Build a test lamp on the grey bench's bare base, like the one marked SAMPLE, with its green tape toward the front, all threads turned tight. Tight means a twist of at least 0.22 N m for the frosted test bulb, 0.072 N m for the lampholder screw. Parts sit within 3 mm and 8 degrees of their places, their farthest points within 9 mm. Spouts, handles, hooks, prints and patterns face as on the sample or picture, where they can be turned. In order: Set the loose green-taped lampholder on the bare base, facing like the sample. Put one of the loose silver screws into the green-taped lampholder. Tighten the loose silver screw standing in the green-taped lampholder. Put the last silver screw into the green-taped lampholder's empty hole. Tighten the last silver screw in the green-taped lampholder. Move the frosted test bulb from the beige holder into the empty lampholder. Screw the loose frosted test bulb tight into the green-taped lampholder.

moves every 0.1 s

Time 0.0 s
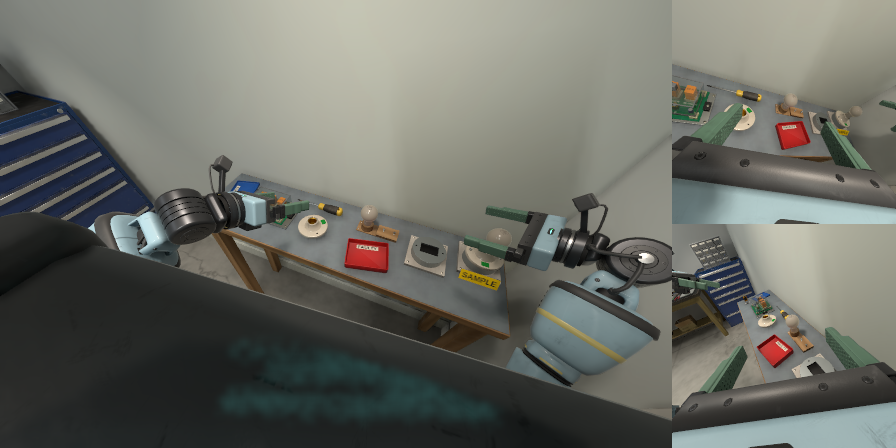C549 R577592333432532566569499572110e571618250 L472590349561544566579472445110e376591275

hold
B500501500
B501504500
B501508500
B502512500
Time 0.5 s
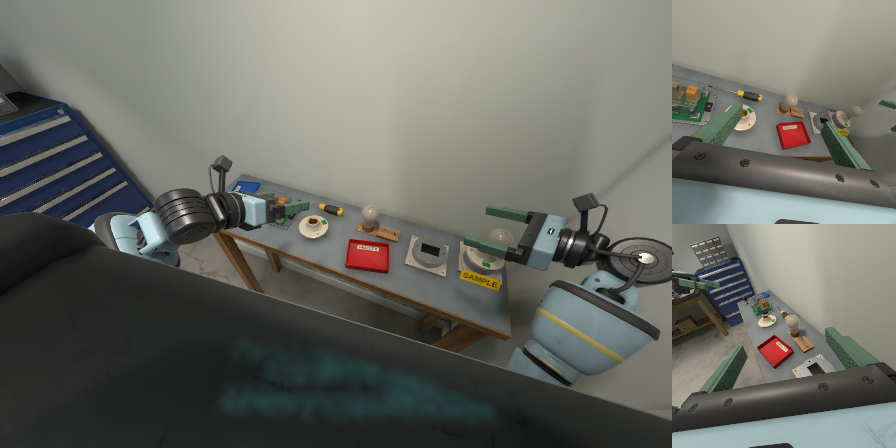C549 R577592333432532566569499572110e571618250 L472590349561544566579472445110e375591276

B502516500
B503520500
B503523500
B504526500
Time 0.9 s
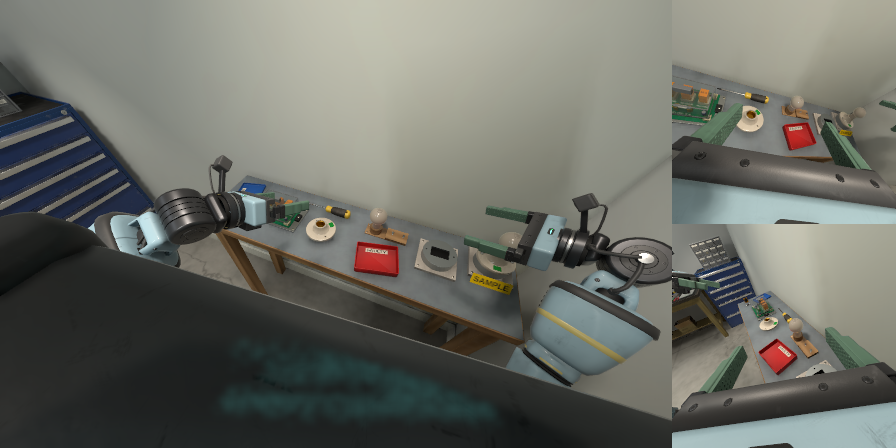C549 R577592333432532566569499572110e571618250 L472590349561544566579472445110e376591276

B504529500
B505531500
B505533500
B505535500
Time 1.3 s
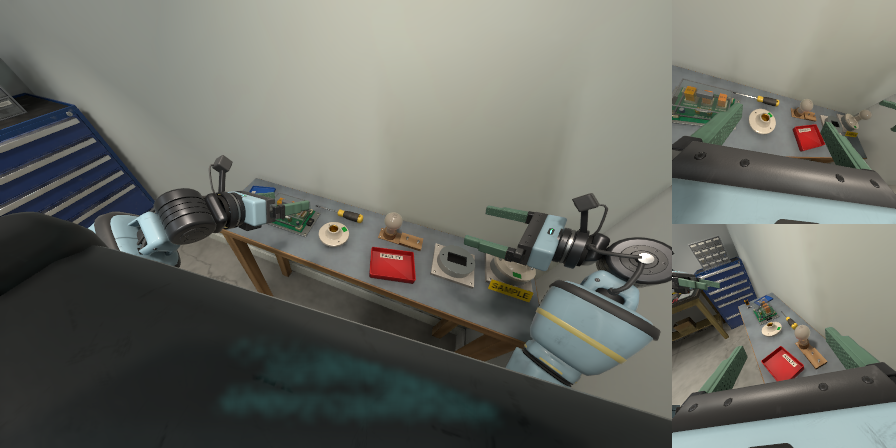C549 R577592333432532566569499572110e571618250 L472590349561544566579472445110e376591276

B505537500
B506538501
B506539501
B506539500
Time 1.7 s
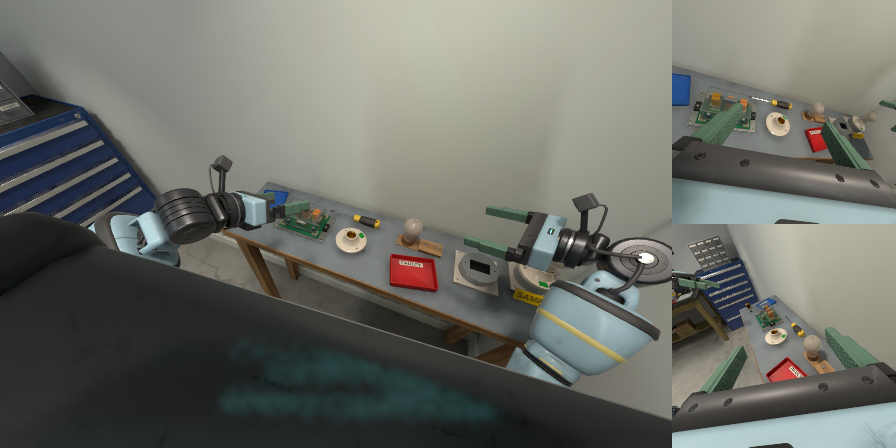C549 R577592333432532566569499572110e571618250 L472590349561544566579472445110e376591276

B506539500
B506538500
B505537500
B505536500
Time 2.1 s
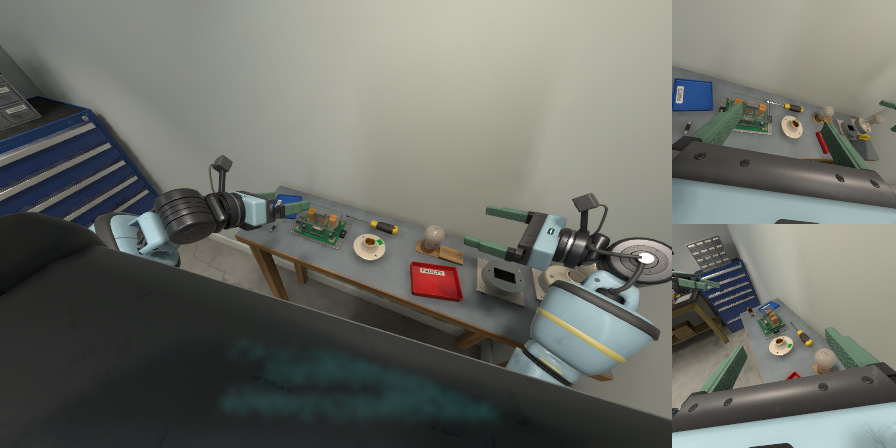C549 R577592333432533566569499572110e571618250 L472590349561544566579472445110e376591275

B505534500
B505532500
B504529500
B504526500
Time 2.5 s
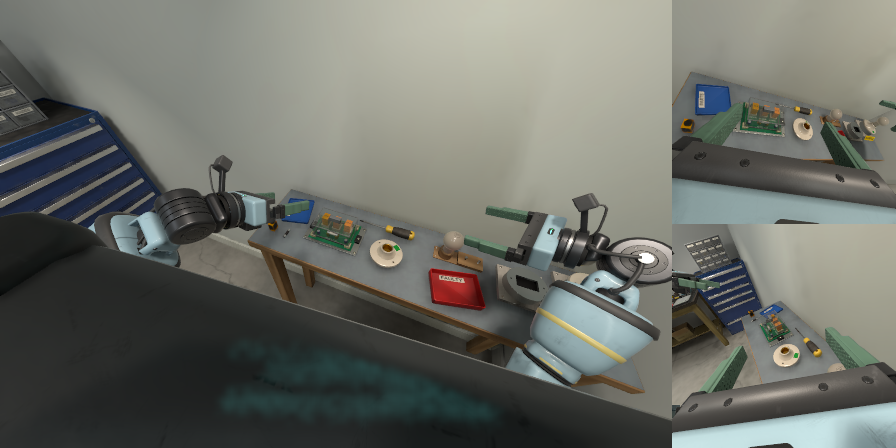C549 R577592333432533566569499572110e572618250 L472590348561544566579472445110e376591275

B503523500
B503520500
B502516500
B502512500
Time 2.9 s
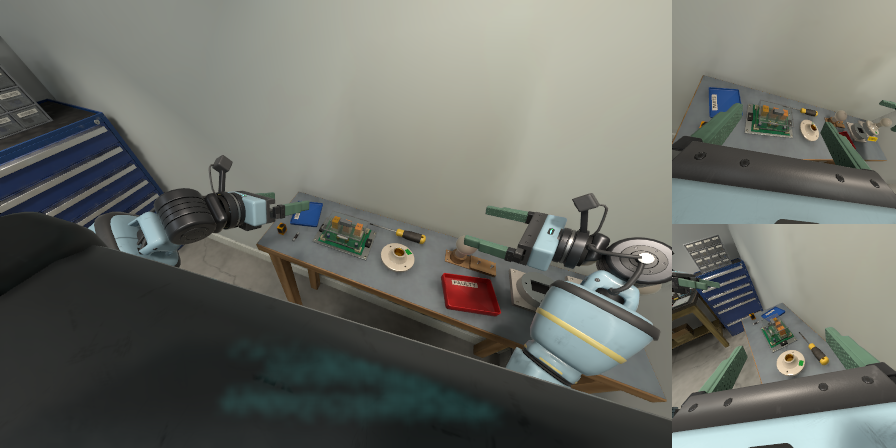C549 R577592333432533566569499572110e572618250 L472590349561544566579472445110e376591275

B501508500
B501505500
hold
hold
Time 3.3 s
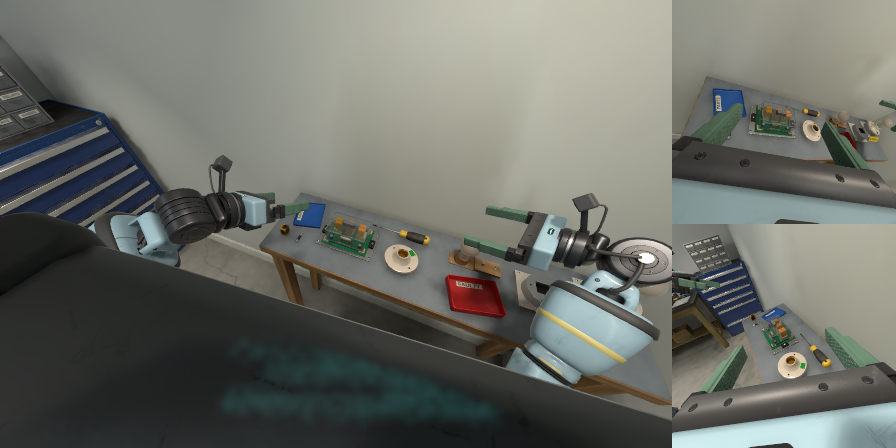C549 R577592333432533566569499572110e572618250 L472590349561544566579472445110e376591275

hold
R498505501499499499466
R494512504498499497500e507502493
R489524508495498494500e511503489
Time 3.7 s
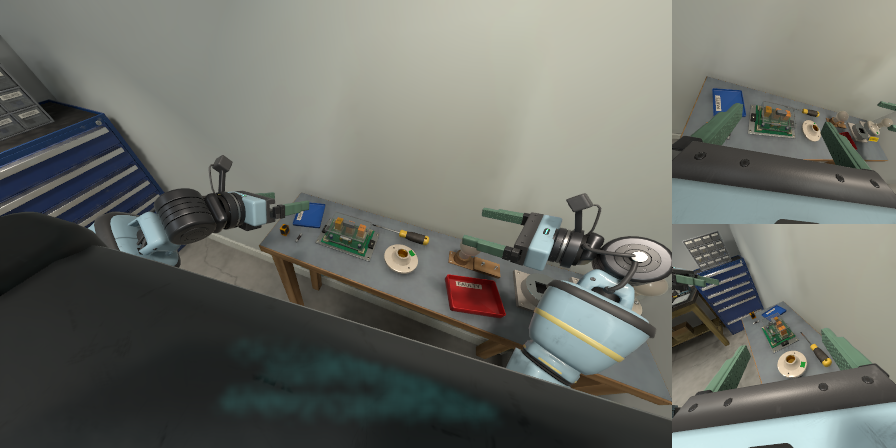C549 R576594334432535565569499573093e572618249 L472590349561544566579472445110e376591275

R486534511493497492500e507503492
R482543513492496490500e500501498
R480548515491495489500e498500501
R478549516491494488500e498498505
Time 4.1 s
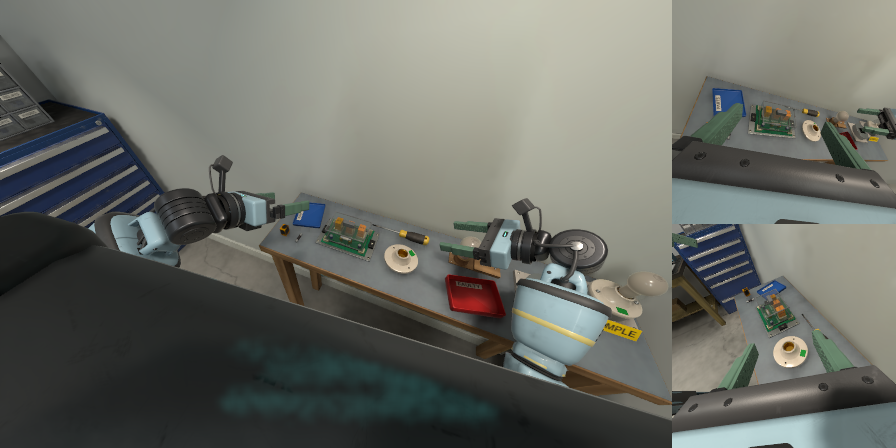C549 R569611339435551556564498577076e574619247 L472590349561544566579472445110e376591276

R479549515490494488500e498497508
R481545513491494490500e498496510
R484537511493495492500e498495510
R489526508495497494500
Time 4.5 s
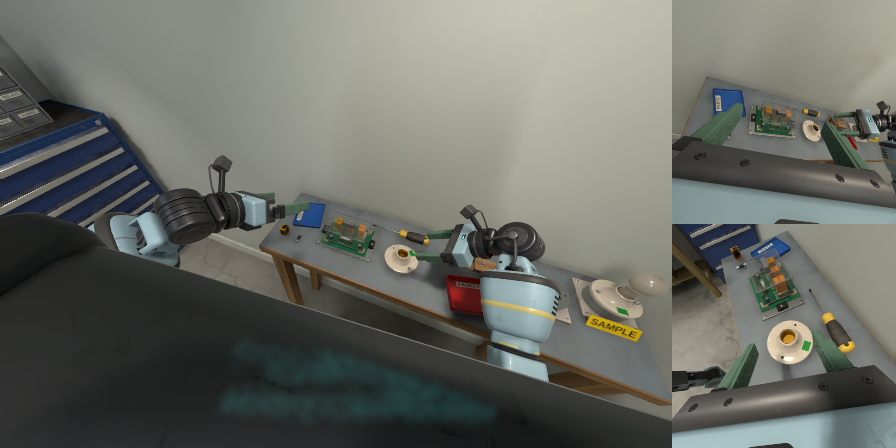C549 R560631345439567542557499582076e573617251 L472590348561544566579472445110e376591275

R494516505496498496500
R498508502
hold
hold
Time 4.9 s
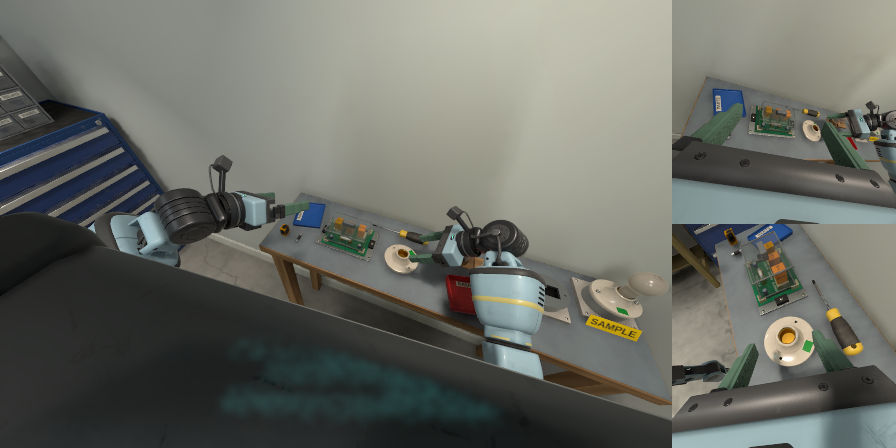C549 R559635346441571539555500584076e573616252 L472590349561544566579472445110e376591275

R500500500
R499501500
R497506502
R495512504
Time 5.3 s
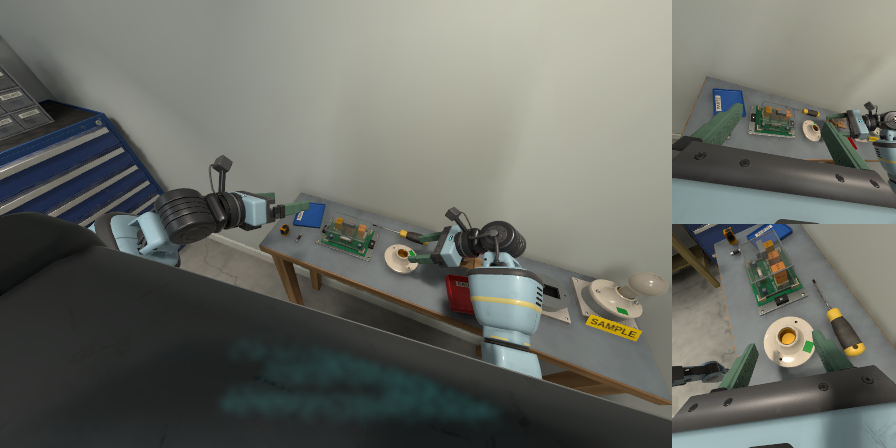C549 R558637347441571539555500584076e573616252 L472590349561544566579472445110e376591275

R491521507
R488527509
R487526509e490499504
R489521508e490499504
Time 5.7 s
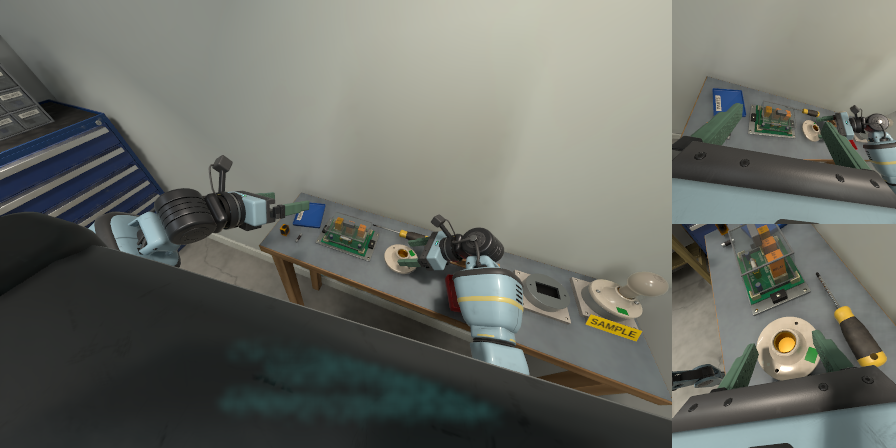C549 R553647351440570539555501584076e570616254 L472590349561544566579472445110e376591275

R492514505
R496508503
hold
R500501500
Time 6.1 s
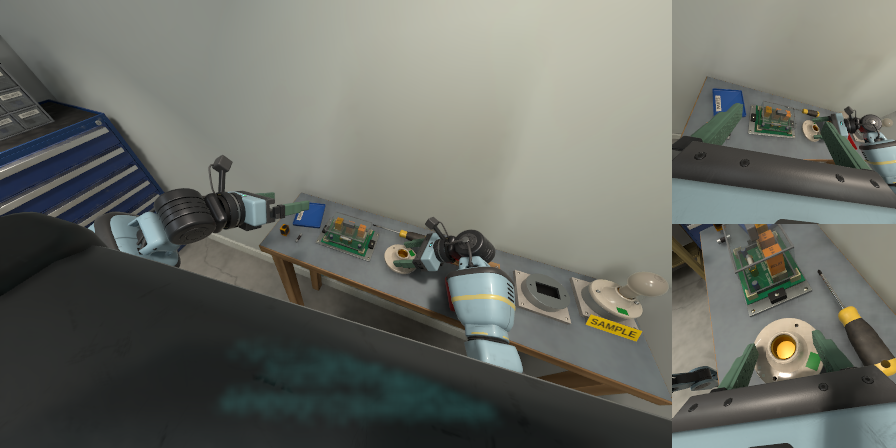C549 R551650352441571539555500584076e569616255 L472590348561544566579472445110e376591275

hold
R500500500
R500500500500500500460
R500500500500500500460
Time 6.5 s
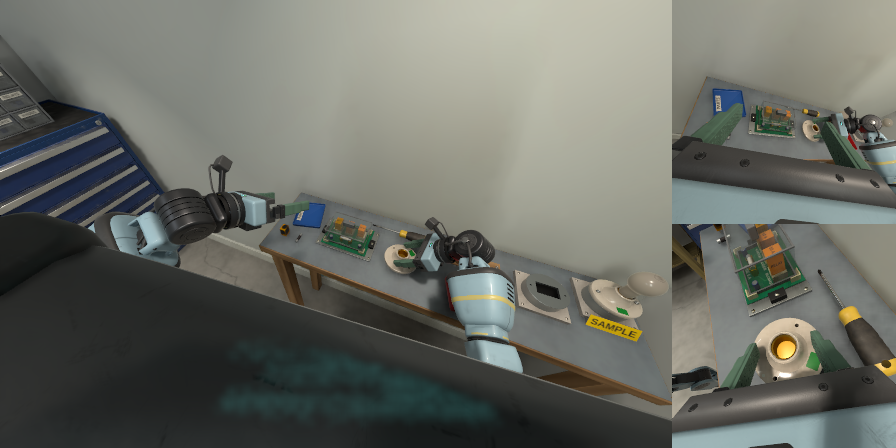C549 R551650352441571539555500583065e569616254 L472590348561544566579472445110e376591275

R500500500500500500460
R500500500500500500460
R500500500500500500490
R500500500500500500490
R500499500500500500490
R500497500
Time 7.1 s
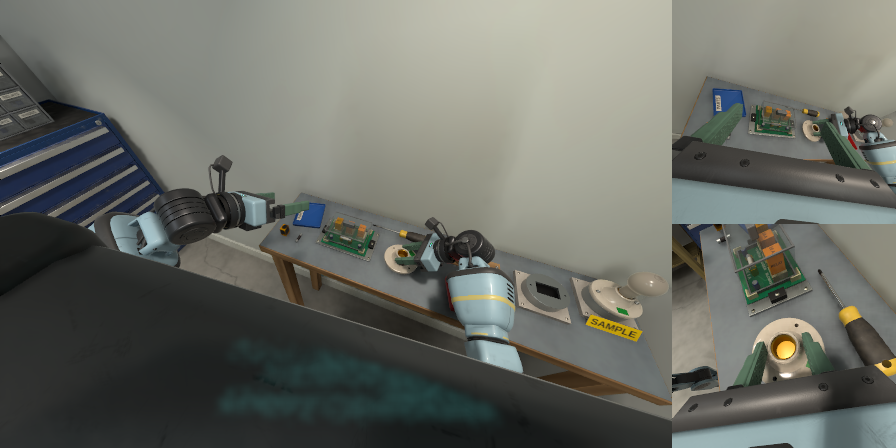C549 R551650351441571539555500583050e569616254 L472590348561544566579472445110e376591275

R501493500500501500500
R506485500500506499500
R511479499500512499500
R519474497500521499500e491509485
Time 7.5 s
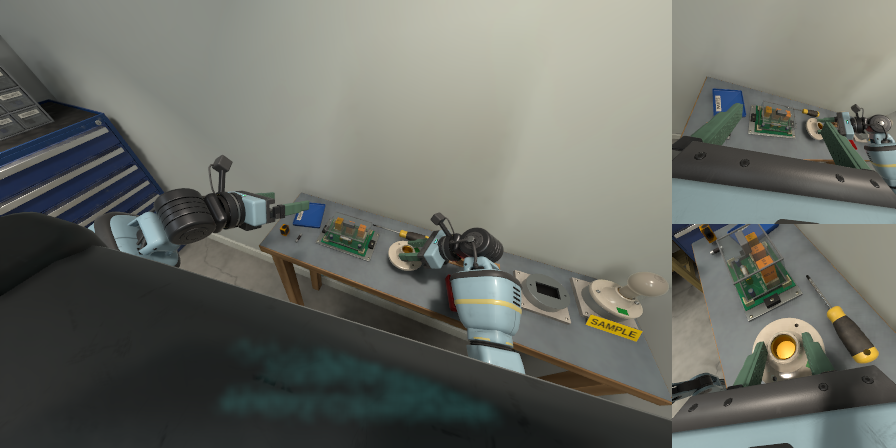C549 R555643351447571546565500576049e568617252 L472590348561544566579472445110e376591275

R527470495499529499500e494510480
R533468494499534500500e509510477
R537468494500537500500e523507478
R536470493500537500500e526504482
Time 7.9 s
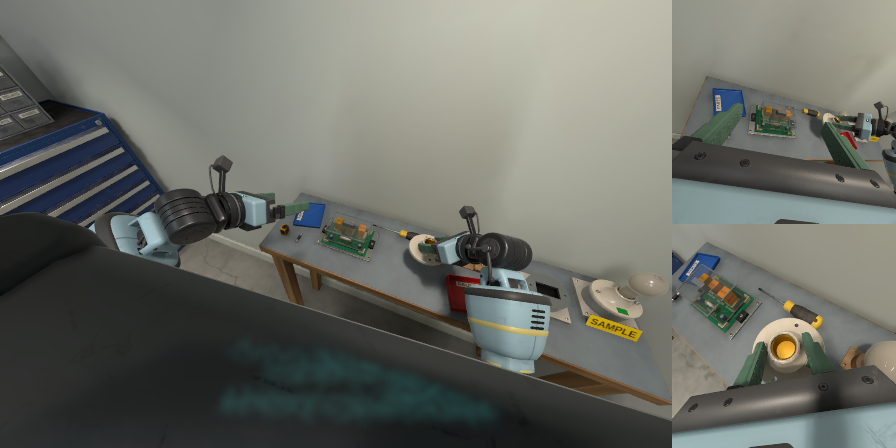C549 R569630349477572565594500534049e571621243 L472590348561544566579472445110e376591275

R534470493501535500500e530498489
R530476493500531500500e551489493
R527482494500526500500e573475497
R526487493500524501500e579461501
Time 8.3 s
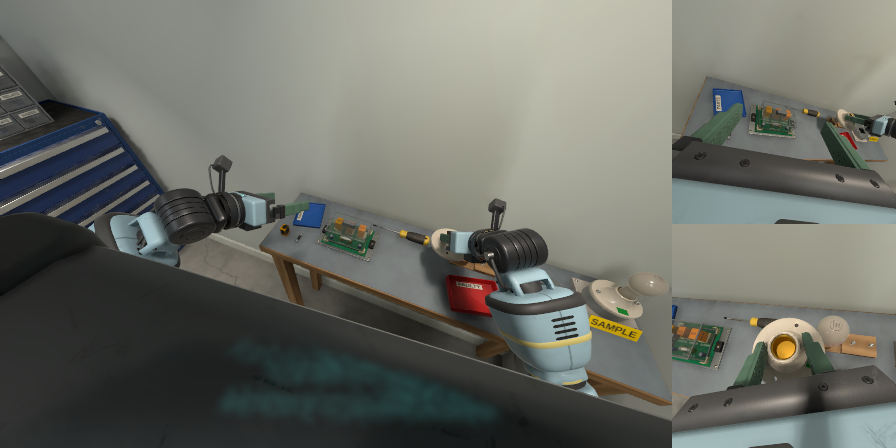C549 R582620346507572570600499491049e592616240 L472590348561544566579472445110e376591275

R528490491500525501500e572452506
R533493489500527501500e560447510
R537496487500530501500e546450511
R542496485500533500500e530458512
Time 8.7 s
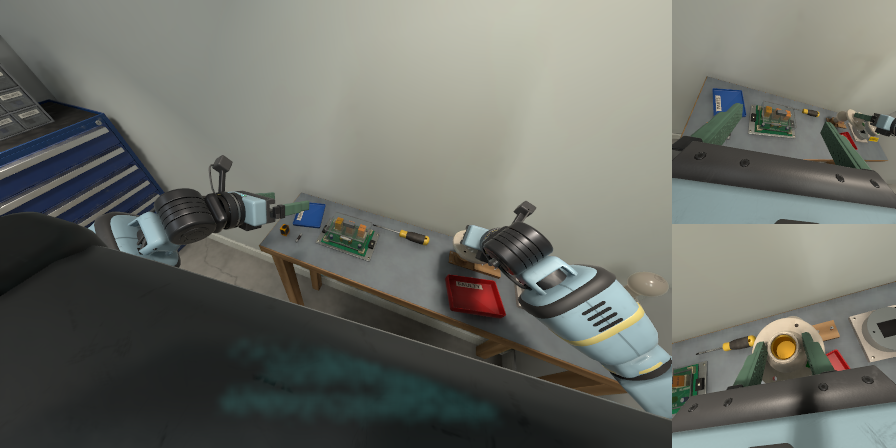C549 R596618341534571561588500452049e618595244 L472590349561544566579472445110e376591275

R546499483500537500500e517470512
R548503481500539500500e508481511
R545508481500539500500e503485512
R539512482500536500500e502484514
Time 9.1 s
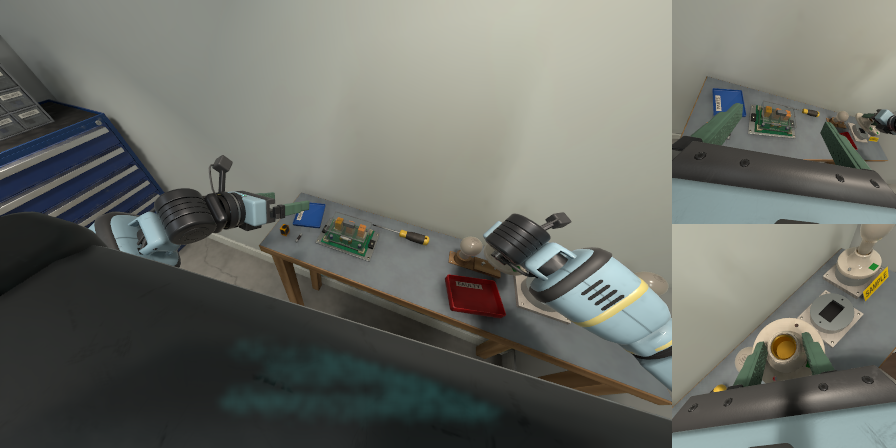C549 R616620333562571534548500412049e623585249 L472590349561544566579472445110e376591276

R533514485501532499500e501484514
R524513488501524499500e501487512
R515508492501516499500e500490509
R507504496500508500500e500494505
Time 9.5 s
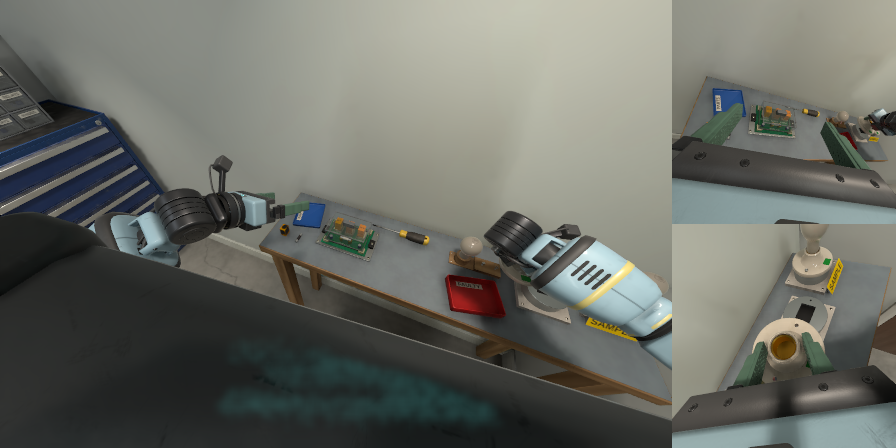C549 R626625329570570513518501402049e624579253 L472590349561544566579472445110e376591275

hold
hold
R499500500
hold
R505501498e503496499
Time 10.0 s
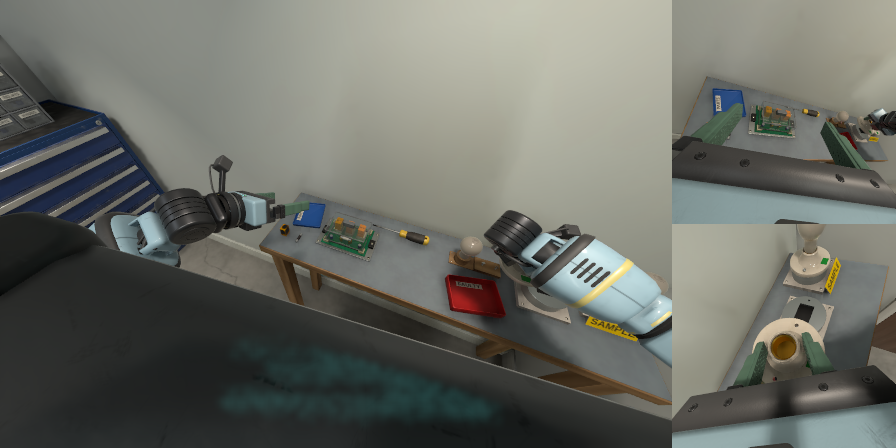C549 R626625329570571513518500402049e624579254 L472590349561544566579472445110e376591275

R512504497e507491497
R524508493500500499500e512485492
R535513489e515486486
R541515488e513492482
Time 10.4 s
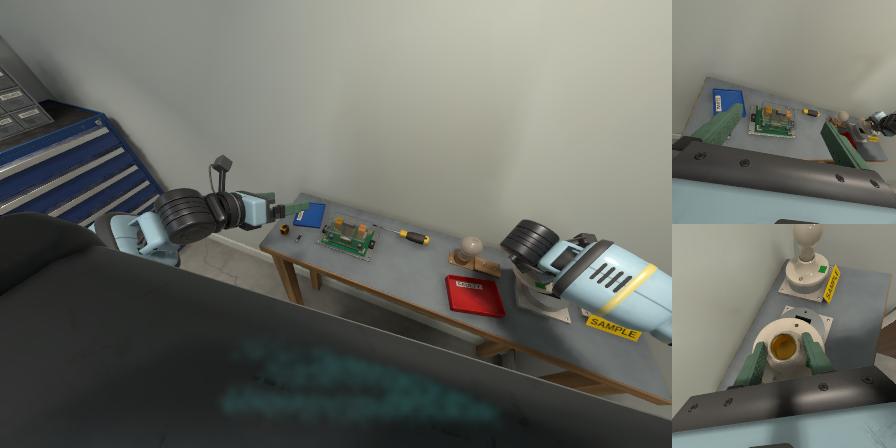C549 R638629325570570513517500402049e628574250 L472590348561544566579472445110e376591275

R539518488e510498483
R531517491
R522518493
R512515496
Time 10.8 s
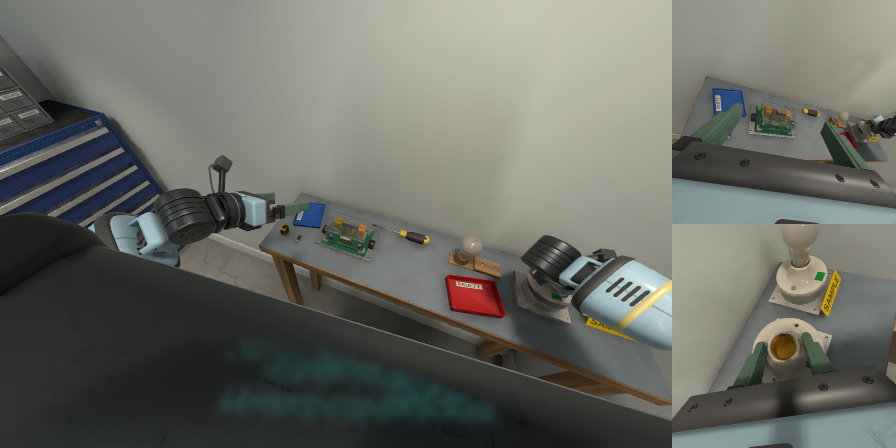C549 R650637322570570512517500402049e631574245 L472590348561544566579472445110e376591275

R505514498
R501512500
R500510500
R499508500
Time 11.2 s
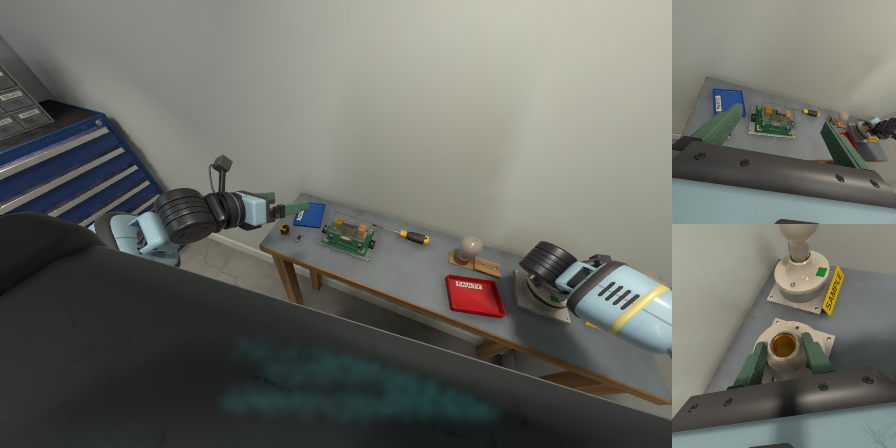C549 R651641322571569514517501402049e630576245 L472590349561544566579472445110e376591276

R498509499
hold
hold
R499507499498500501500
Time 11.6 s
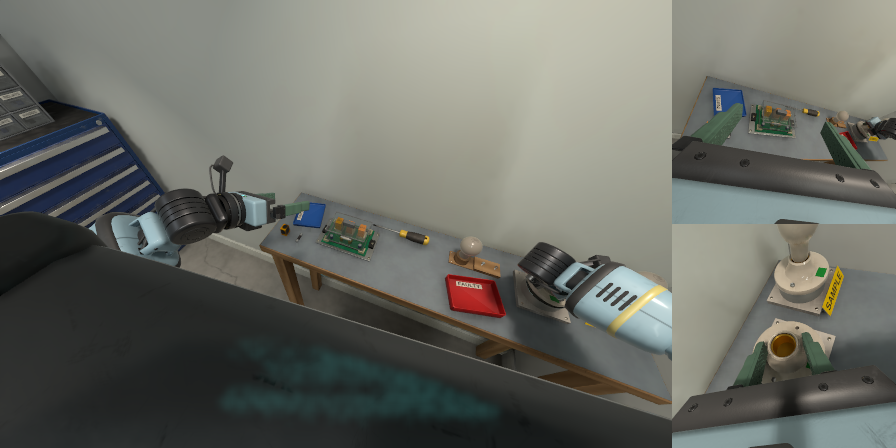C549 R651641322571569514517502402049e630576245 L472590349561544566579472445110e376591276

R499504499499500501500
R500502499
R501500499499499500500
R503499499
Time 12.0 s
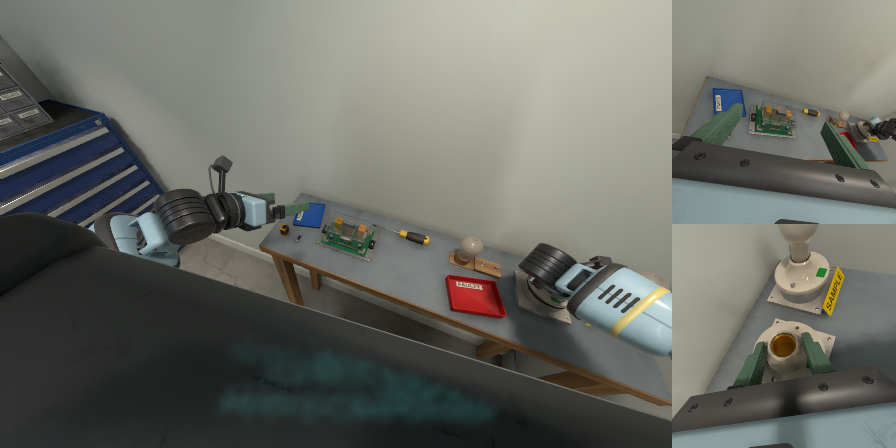C549 R651641321572568514518502402049e630576244 L472590348561544566579472445110e376591275

R504500499500500499500
R502501499501500497500
R498502500501500494500
R497503500500500493500
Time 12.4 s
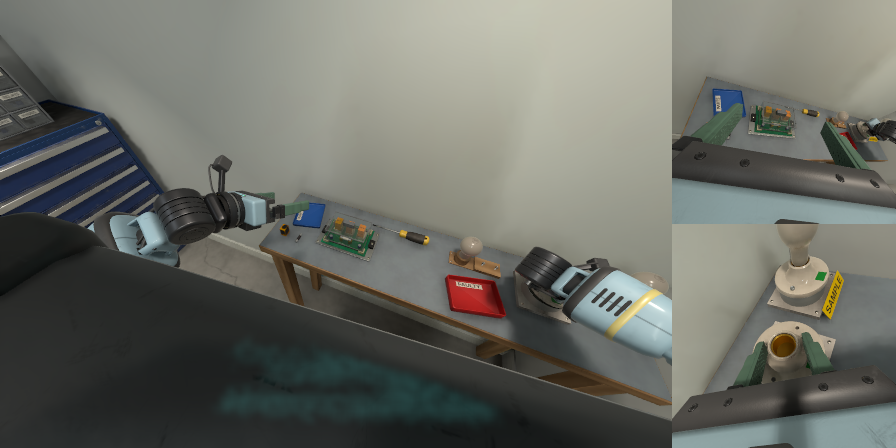C549 R651641321575564515518502402049e630577244 L472590348561544566579472445110e376591275

R497503500500500493500e496501508
R498503500500500495500
R499502500500500497500e498497506
R499501500500500498500
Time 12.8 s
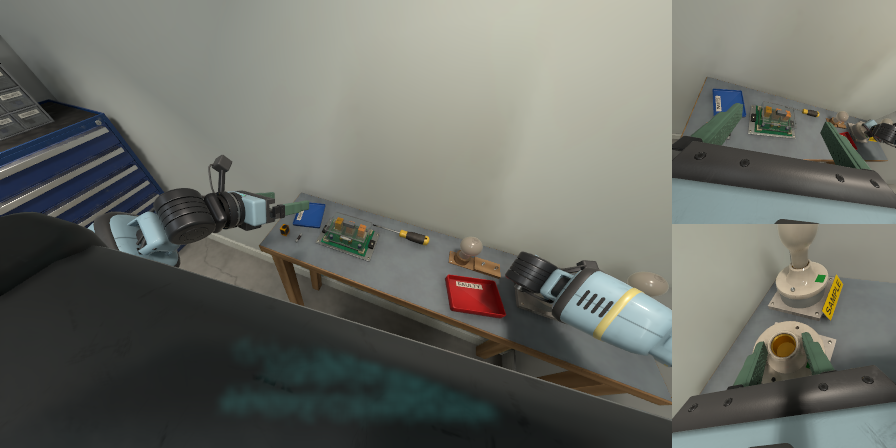C549 R651642321580559515518501402049e629577247 L472590349561544566579472445110e376591276

hold
hold
hold
R500502500499500500515
hold
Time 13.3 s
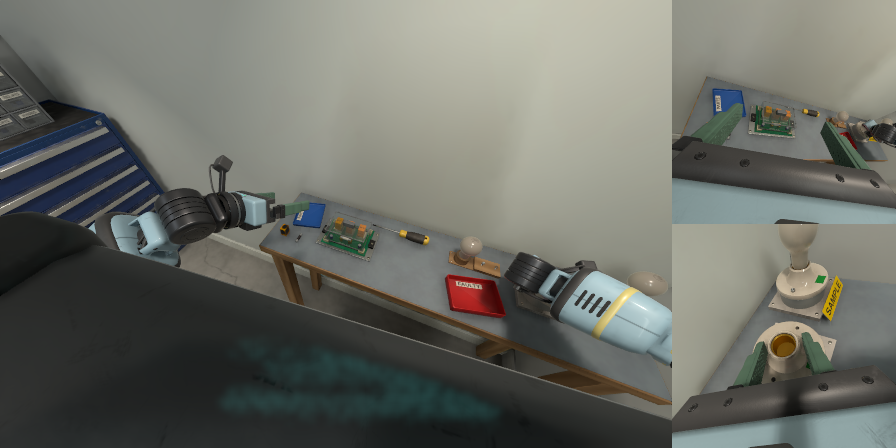C549 R651642322580558515518501402050e628577247 L472590349561544566579472445110e376591276

hold
hold
R499499500
R498496499
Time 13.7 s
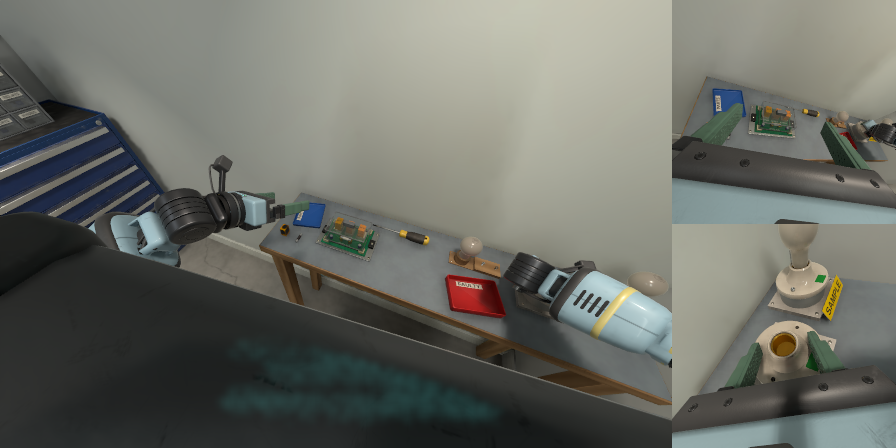C549 R651643321580558515518500402064e628577248 L472590349561544566579472445110e376591276

R496493499e503492501
R494488499497498502500e505485502
R491484500493495503500e506484501
R489483502486490506500e506484500
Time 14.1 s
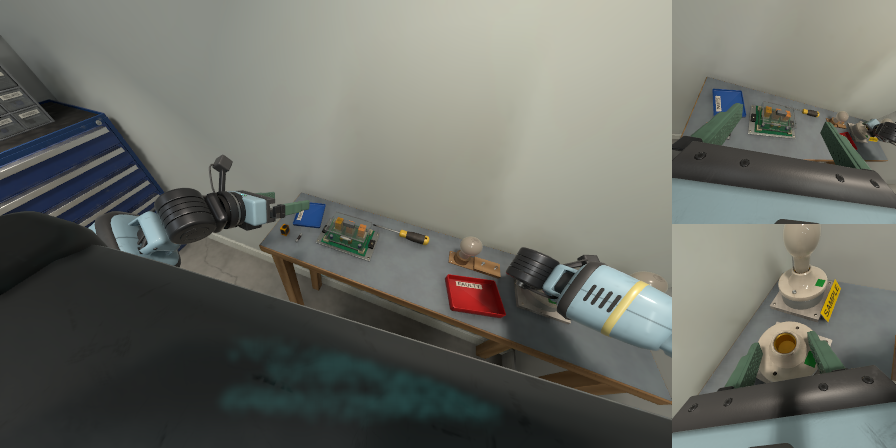C549 R648638321578561515522496402064e630572248 L472590349561544566579472445110e376591276

R487488505478483509500e505484502
R486492510472475512500e503483505
R485499513468469514500e500486508
R485503515470467515500e498491510
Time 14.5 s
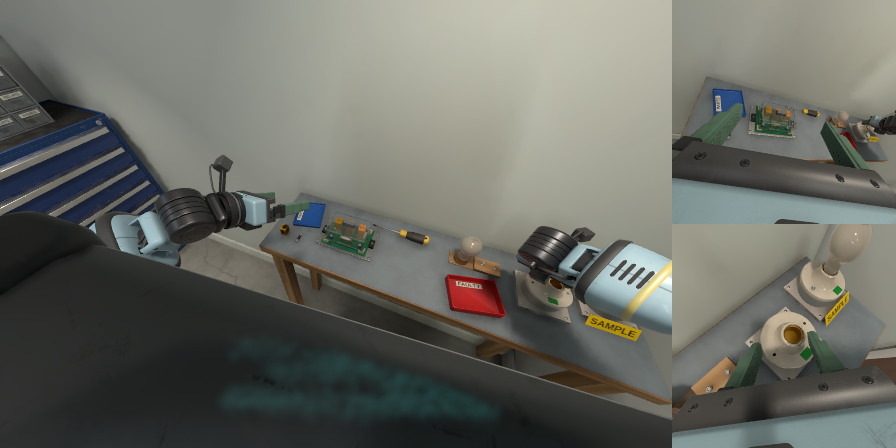C549 R642634325562577512555467423064e631565250 L472590349561544566579472445110e376591276

R485506515473466516500
R485508514476464516500
R485509514479462516500
R485513512482461517500
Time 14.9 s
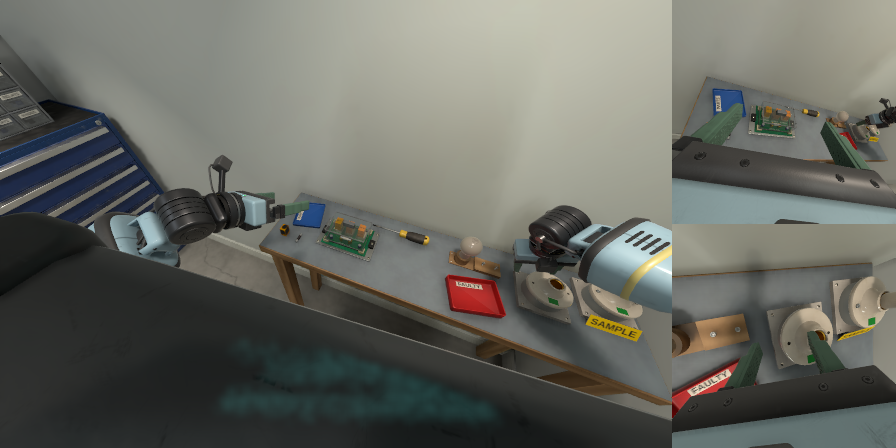C549 R635638331538592507591465477064e629563255 L472590348561544566579472445110e376591275

R486514511485462517500
R487514511488462516500
R488513510491463516500
R489512508493467515500
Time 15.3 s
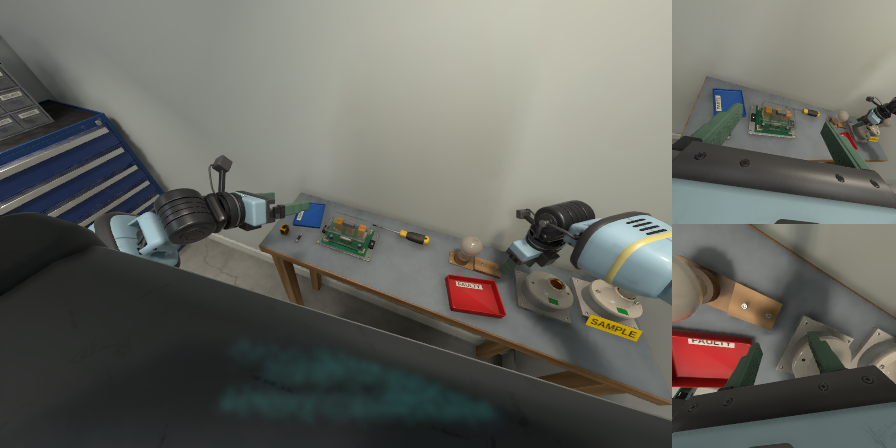C549 R630643335512599502593488534064e625566261 L472590348561544566579472445110e376591275

R492508506496475511500
R495505504499484507500
R498502502500493503500
hold
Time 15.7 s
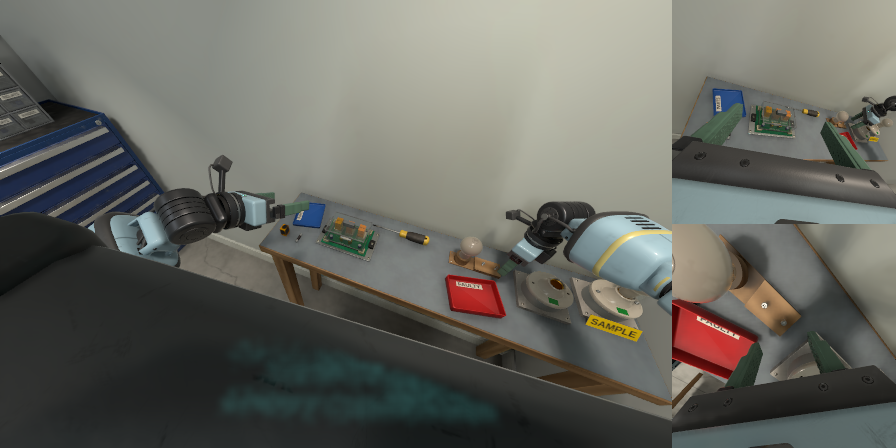C549 R627646337499600500582500557064e621568264 L472590348561544566579472445110e376591275

hold
R500501500500500500460
R500506502500500500460
R499512505500500500464
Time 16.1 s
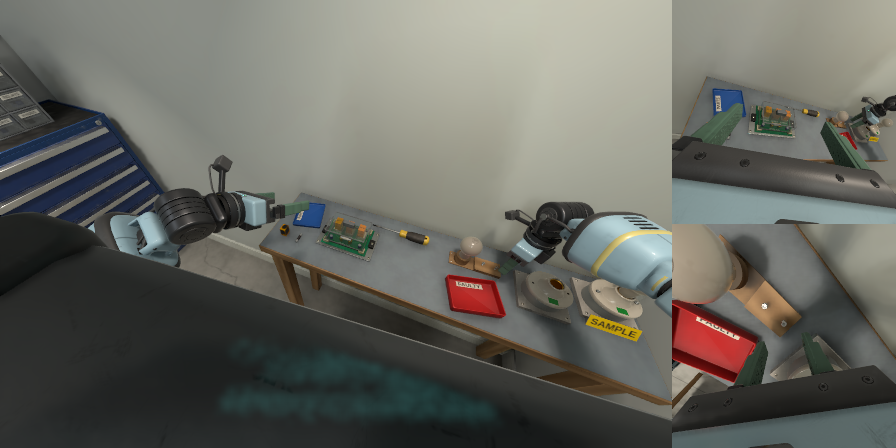C549 R627647338500600500582500557041e620568265 L472590349561544566579472445110e376591276

R498516507
R497517507
R498514504
R500510501
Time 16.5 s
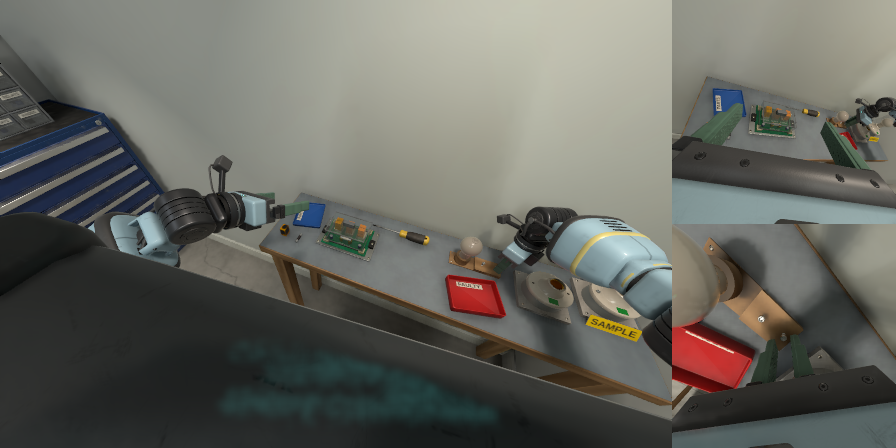C549 R626653340499600500582500557020e615572269 L472590348561544566579472445110e376591275

R501504500
hold
hold
R500500500500500500480
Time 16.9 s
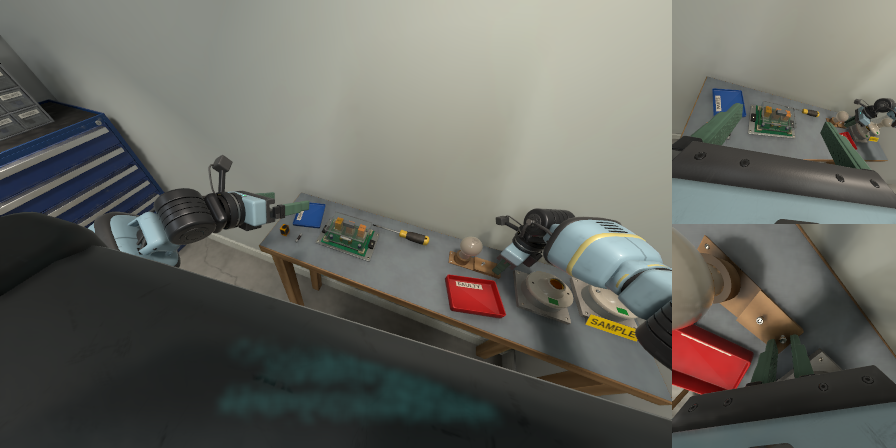C549 R627655340500600500582500557020e614573269 L472590348561544566579472445110e376591275

hold
hold
hold
R500499500
R500496500
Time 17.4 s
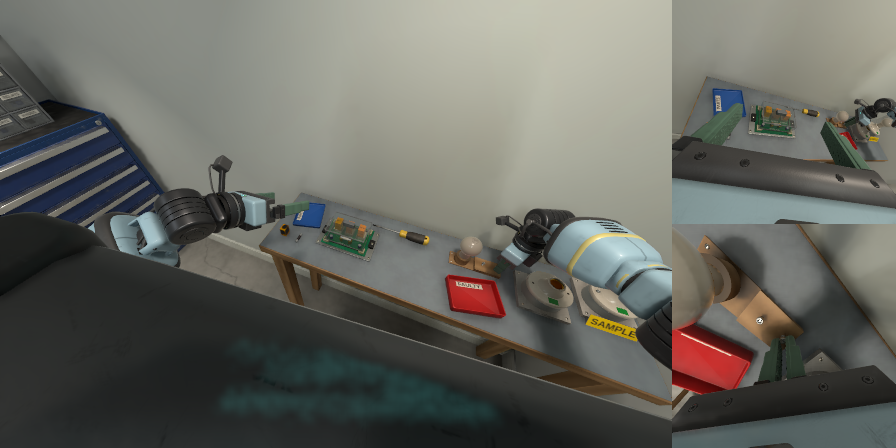C549 R627654340499600500582500557008e614573269 L472590348561544566579472445110e376591275

R500490500
R501484500500499500500
R504479497500495500500
R509476493499488500500
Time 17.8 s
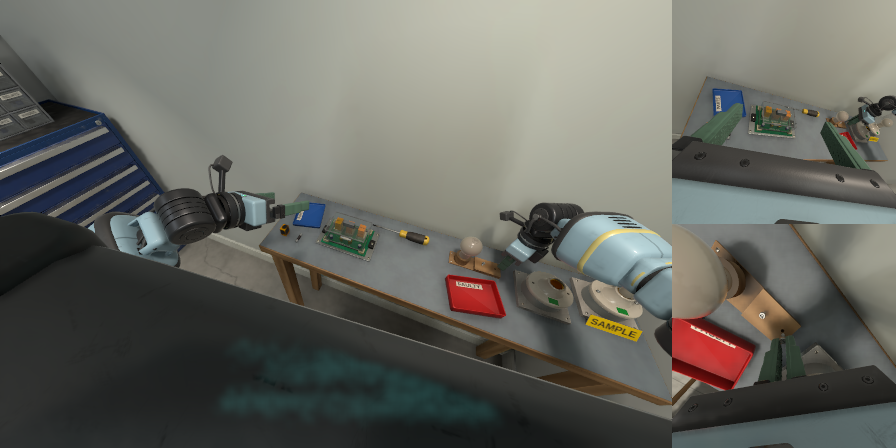C549 R627648340500600500580500559008e618569267 L472590348561544566579472445110e376591275

R519473488500479500500
R527471482500469500500
R534473477500462501500
R539477474499457501500
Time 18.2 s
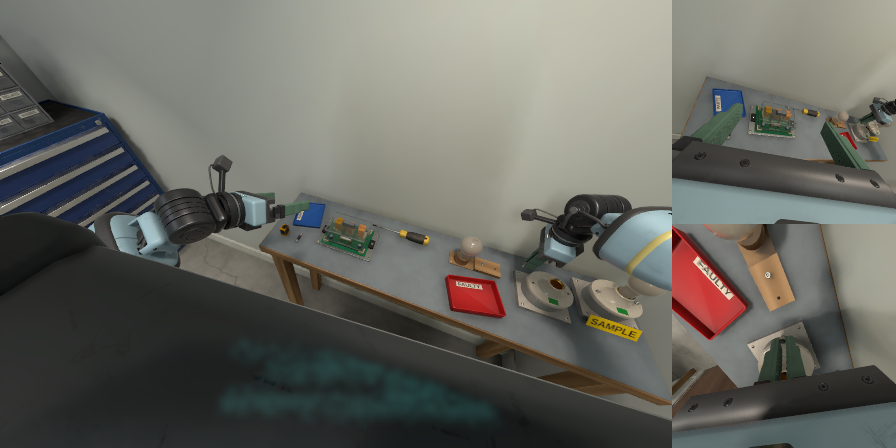C549 R638636333500600500549500587008e627563259 L472590349561544566579472445110e376591275

R541485473500454501500
R541494473500453500500
R537503475500456500500
R528510480500461500500
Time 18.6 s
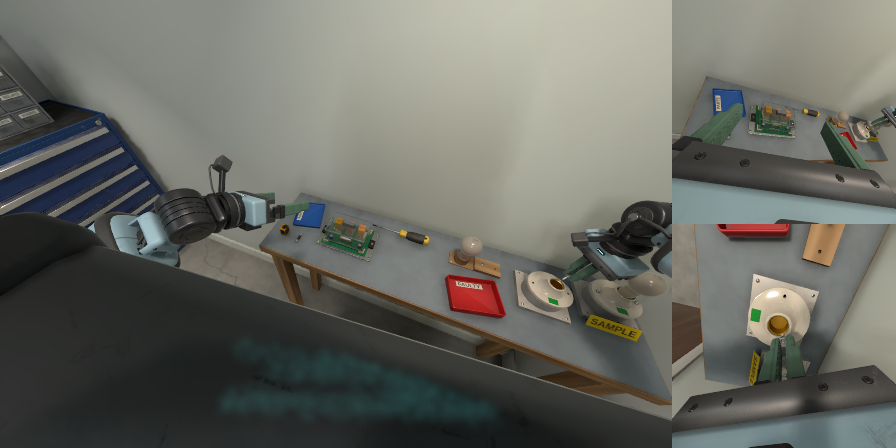C549 R655633322500600500485500599008e633560250 L472590349561544566579472445110e376591275

R519513487500469500500
R510513494500479500500
R504509498500488500500
hold
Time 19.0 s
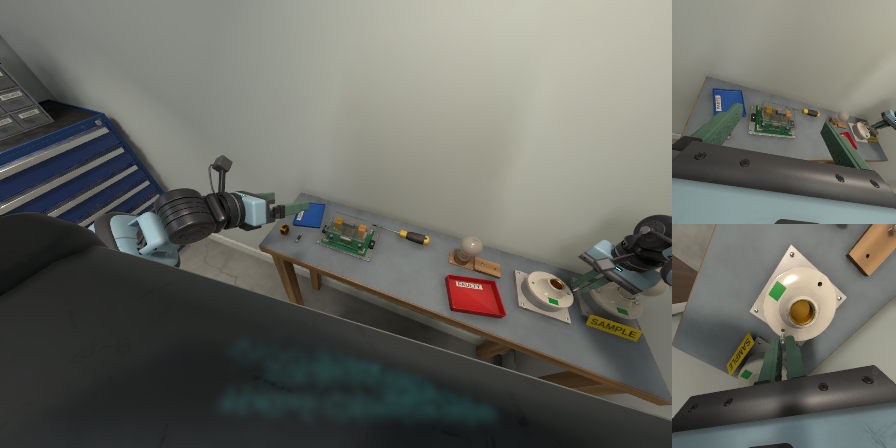C549 R661638318500600500453500588008e633563249 L472590348561544566579472445110e376591275

hold
hold
hold
R500505501
R500509501
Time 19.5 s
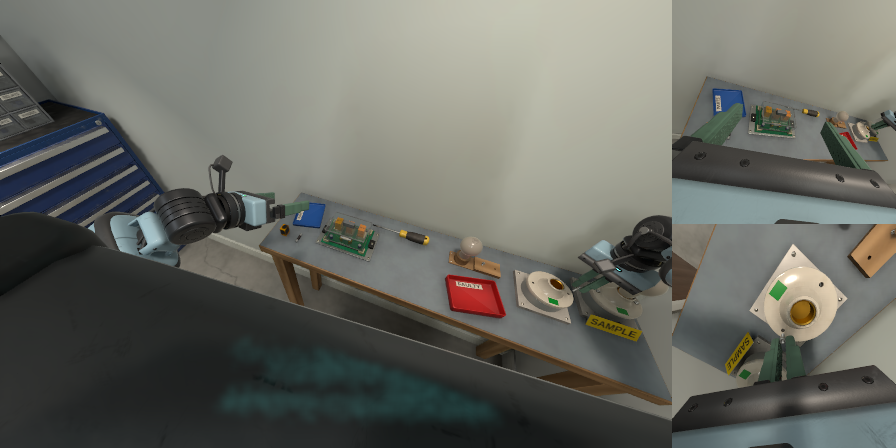C549 R661639318500600500452500588008e632563249 L472590349561544566579472445110e376591275

R500511500
R501511500
R501509500
R500506500
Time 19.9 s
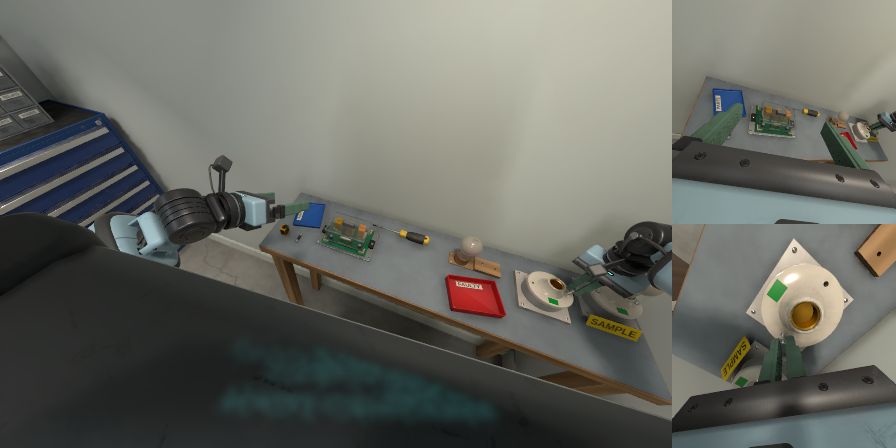C549 R661643318500600500452500588008e631565251 L472590348561544566579472445110e376591275

hold
hold
hold
R500502500
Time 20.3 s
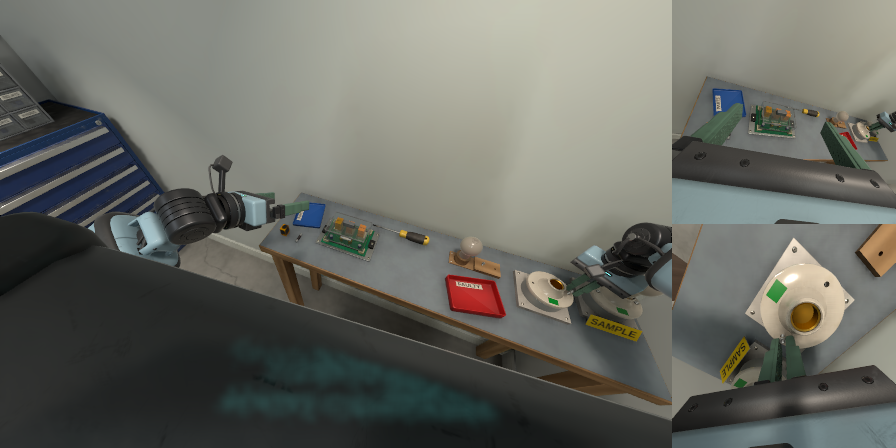C549 R661644318500600500452500588008e631566251 L472590348561544566579472445110e376591275

R500504500
R500506500
R500505500500504500500
R500503499500523500500
